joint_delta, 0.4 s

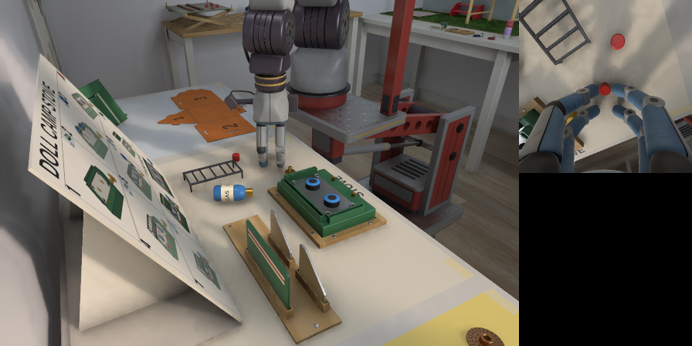R joints -33 20 141 -1 19 161, 592 185 17, 0 -1 -100, -61 -80 1, 17, tips 18 -17 147, 18 16 147, -18 18 146, -18 -17 147. Torso joints 329. Base. Camera 985 760 393, -46 -73 -51, -84 55 -4

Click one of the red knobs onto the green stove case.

R499503501500495501483t500503500i500496500m500494500r500506500
